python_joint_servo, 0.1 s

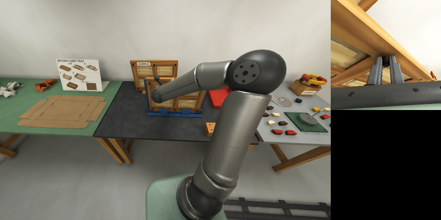R joints 39 25 64 124 67 -73 70, 590 -30 303, 75 -59 -29, -13 -56 82, 13. Torso joints 514. Base. Head -9 47. Camera 11 137 705, 67 -11 -73, -16 -99 0
arm.servo_j([0.687, 0.441, 1.119, 2.163, 1.171, -1.275, 1.224])
arm.gripper.move(0.013)
torso.move(0.514)
base.move(0.000, 0.000, 0.000)
head.move(-0.159, 0.819)

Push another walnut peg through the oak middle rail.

arm.servo_j([0.685, 0.445, 1.117, 2.158, 1.169, -1.275, 1.222])
arm.gripper.move(0.024)
